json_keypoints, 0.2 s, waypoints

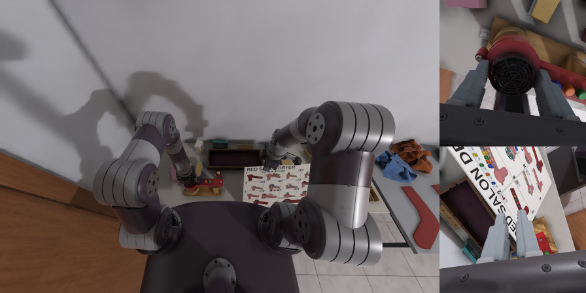R 325 -221 1092, 1 0 -100, -96 28 -1, 15. L 327 170 920, 1 0 -100, 17 -99 0, 63. Base. Head 0 56. Camera 13 0 1728, 56 0 -83, 0 -100 0
{"right": {"points": [324.5, -220.5, 1211.9, 342.2, -225.4, 1092.0, 308.7, -215.6, 1091.8]}, "left": {"points": [325.5, 170.5, 1040.1, 334.0, 129.2, 920.2, 320.2, 211.5, 920.0]}, "base": [0.0, 0.0, 0.000], "head": [-0.001, 0.978]}

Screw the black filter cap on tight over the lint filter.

{"left": {"points": [325.6, 171.0, 1040.4, 342.3, 128.1, 920.5, 311.8, 214.3, 920.3]}}
